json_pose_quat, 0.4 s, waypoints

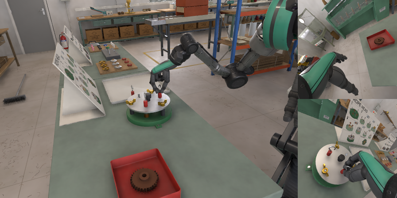R 373 -508 103, 5 -2 -100, 53 -84 5, 2, tips 16 40 123, 23 56 125, 6 57 125, -10 40 65, -21 39 58. L 460 2 264, 0 0 -100, -100 0 0, 96, tips 15 12 123, 21 -106 124, 4 -106 125, -13 -107 122, -28 -104 102. Camera 891 87 468, -54 -71 -46, -77 63 -6
{"right": {"position": [0.373, -0.508, 0.103], "rotation": [0.017, 0.960, 0.279, 0.023], "gripper": 0.002, "thumb": [0.016, 0.040, 0.123], "index": [0.023, 0.056, 0.125], "middle": [0.006, 0.057, 0.125], "ring": [-0.010, 0.040, 0.065], "little": [-0.021, 0.039, 0.058]}, "left": {"position": [0.460, 0.002, 0.264], "rotation": [0.000, 0.707, -0.707, 0.000], "gripper": 0.096, "thumb": [0.015, 0.012, 0.123], "index": [0.021, -0.106, 0.124], "middle": [0.004, -0.106, 0.125], "ring": [-0.013, -0.107, 0.122], "little": [-0.028, -0.104, 0.102]}}

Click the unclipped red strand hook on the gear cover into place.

{"right": {"position": [0.373, -0.509, 0.089], "rotation": [0.015, 0.960, 0.279, 0.021], "gripper": 0.000, "thumb": [0.016, 0.047, 0.121], "index": [0.023, 0.054, 0.124], "middle": [0.006, 0.053, 0.124], "ring": [-0.010, 0.040, 0.061], "little": [-0.021, 0.040, 0.054]}, "left": {"position": [0.461, 0.001, 0.264]}}
